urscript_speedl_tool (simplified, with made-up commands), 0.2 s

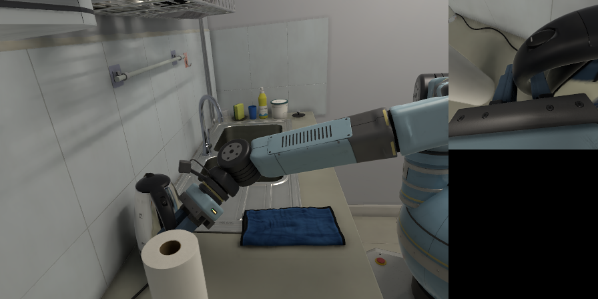R -160 389 496, -75 52 -42, -49 1 87, 25. Camera 503, -4 37 93, 99 11 0

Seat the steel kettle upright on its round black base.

speedl(in_tool([0.018, -0.005, -0.008, -0.02, -0.01, -0.08]), a=5)
rq_move(255)
